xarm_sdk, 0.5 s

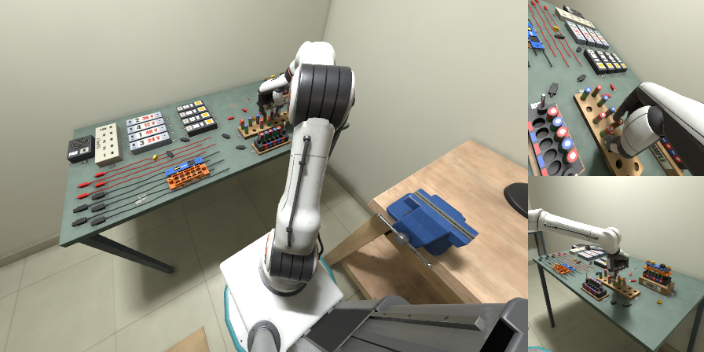R 619 -306 85, 2 2 -100, 89 46 3, 22, tips 21 36 177, 21 97 178, 9 62 103, -14 57 93, -30 56 84. Base. Camera 4 115 589, 50 -32 -80, -54 -84 0
arm.set_servo_cartesian([618.8, -306.4, 85.0, 178.3, -0.3, 117.2])
arm.set_gripper_position(137)
arm.move_thumb(21.3, 36.2, 176.7)
arm.move_index(21.4, 97.2, 178.4)
arm.move_middle(9.3, 61.8, 103.4)
arm.move_ring(-13.8, 57.2, 93.3)
arm.move_little(-30.2, 55.9, 84.2)
base.move(0.0, 0.0, 0.0)

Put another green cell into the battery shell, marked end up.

arm.set_servo_cartesian([617.8, -306.4, 74.9, 178.0, 0.2, 117.1])
arm.set_gripper_position(117)
arm.move_thumb(21.3, 39.2, 176.7)
arm.move_index(21.4, 93.2, 178.4)
arm.move_middle(9.2, 62.0, 104.6)
arm.move_ring(-13.9, 57.1, 93.2)
arm.move_little(-29.8, 56.2, 84.2)
base.move(0.1, 0.1, 0.0)
